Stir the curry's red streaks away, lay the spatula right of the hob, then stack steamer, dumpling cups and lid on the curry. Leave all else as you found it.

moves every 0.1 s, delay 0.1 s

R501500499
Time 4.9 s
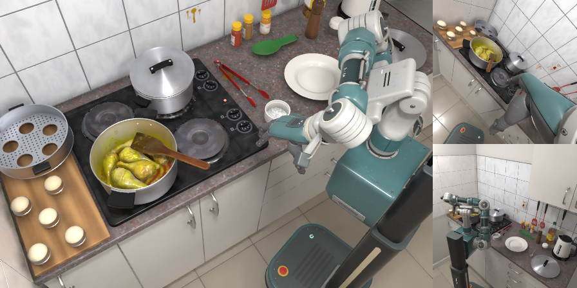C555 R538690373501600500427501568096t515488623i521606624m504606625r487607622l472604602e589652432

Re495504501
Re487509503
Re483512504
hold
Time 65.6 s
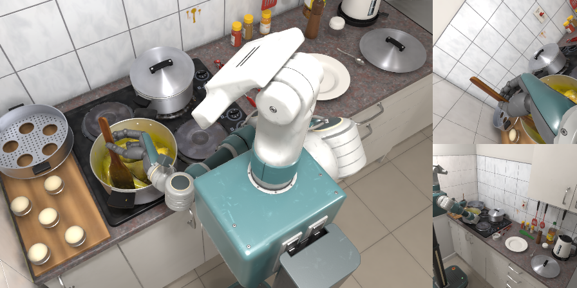C555 R435698391401502516516501599002t516539624i524557625m506555625r490543556l478542551e536713413

R503475521e507486515
R505484535501501500500e520485519
R507492545e528484520
R508496548500501500500e531483520
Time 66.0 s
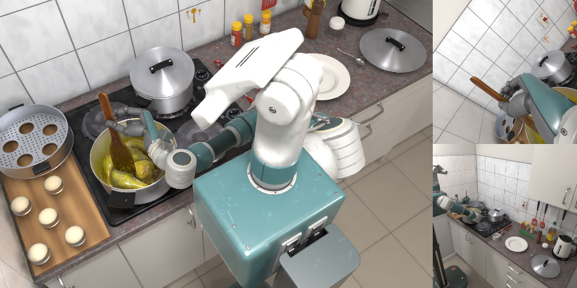C555 R437690406401502517517500599002t516539624i524557625m506555625r490543556l478542551e543707421

R507498547501502500500e529483517
R506500543502502500500e526486512
R505503538503502500500e523489509
R504507532504502500500t500528487i497487495m499483491e518492506
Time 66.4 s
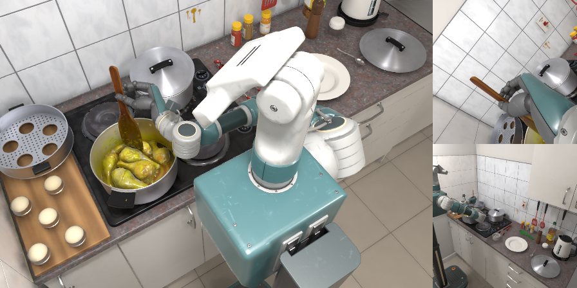C555 R440691426402502519519498598002t516539624i524557625m506556625r490543556l478542551e555700427

R503508525504502500500
R502507519503502499500
R501505511502502499500t502529486i498486494m503487493
R501502504
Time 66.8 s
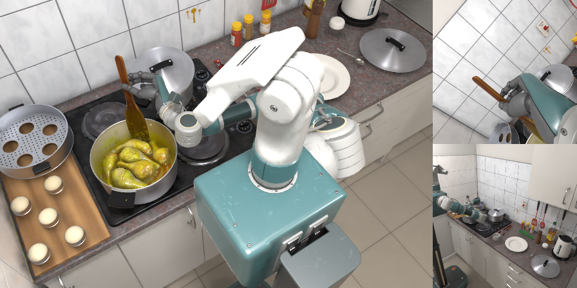C555 R441694435402501522522493597002t514538624i523557625m502554625r490543556l478542551e559699428

R500500499
hold
Rt501529486i497488495m502485492
hold
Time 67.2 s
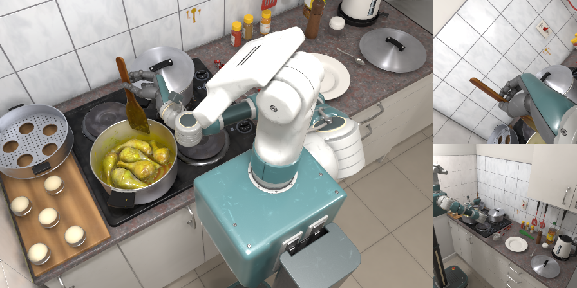C555 R442694435403501522522493597002t515539624i525556625m506555625r490543556l478542551e559699428

Rm499483490
Rm495482489
hold
Rt503529486i497488495m500484491
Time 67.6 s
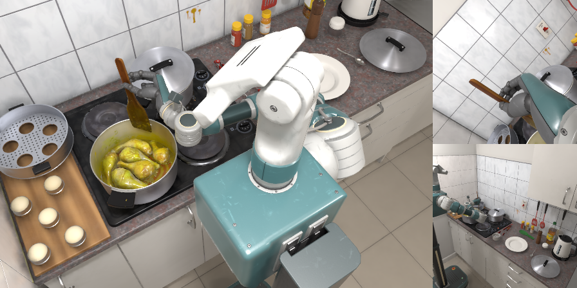C555 R442694435403501522522493597002t513538624i524556625m506555625r490543556l478542551e559699428

hold
R500502498500499500500
R501509499500496500500i497487494m505487493
R502516499500493500500
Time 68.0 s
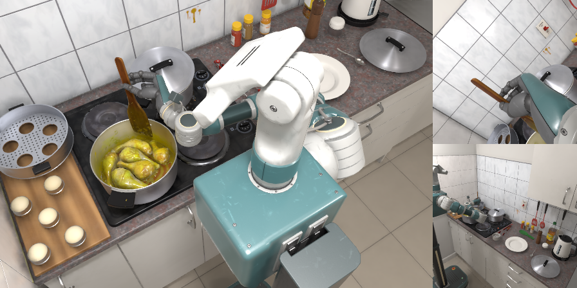C555 R442695435402501520520493598002t513538624i523556625m503555625r490543556l478542551e560699428

R502519499500492500500m502485491
R501518500500493500500m497482490
R500514499
R500511498500498499500
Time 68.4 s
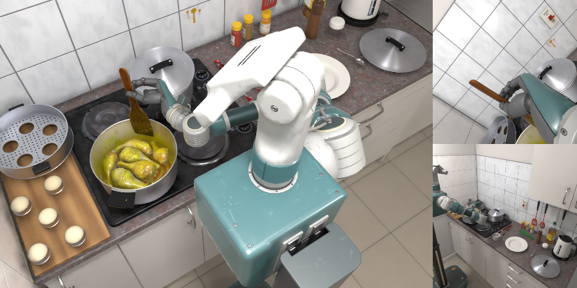C555 R442703435401501511510493599002t512538624i523556624m505555625r490543556l478542551e565700427

R499509498t506529487m500484491
R500508499e500500500
R500508498e499500500
R500507498501501500500m496482490
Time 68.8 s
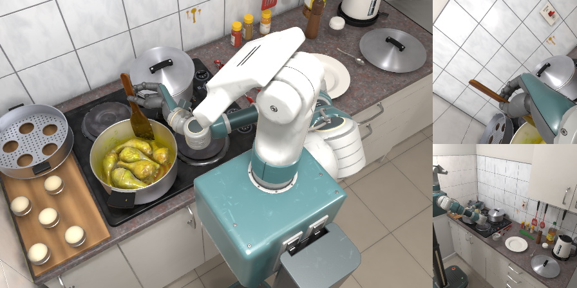C555 R442707435400502510509493599002t514538624i523555624m509555625r490543556l478542551e565701426

R501507498500502500500
R503505497500505500500
R507502496500509500500
R509500494500512500500
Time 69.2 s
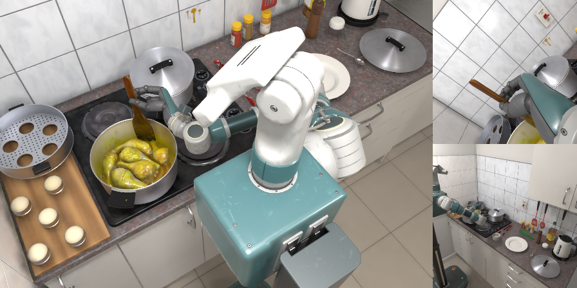C555 R444709435402502517517493598002t513538624i523555624m507555625r490543556l478542551e564704424

R510499493500514500500t506530486i498488495m498483490
R510500493501515500500
R510500493501514500500
R509500492500514500500e486512491
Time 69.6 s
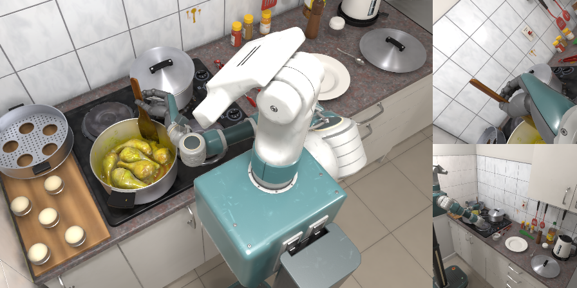C555 R449710433407502537537493593002t513538624i523555624m508555625r490543556l478542551e560710420

R509499492500515501500e483511490
R507500492500513500500
R503500495500507500500
R500500499500500500500
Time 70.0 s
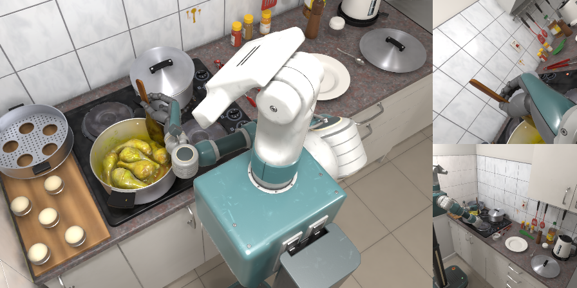C555 R452709431415502553552493585002t513538624i523555624m508555625r490543556l478542551e554714416

R496499503500493500500t506530486m497482489
R492499505500488500500
R490499505500485500500
R489499504500485500500
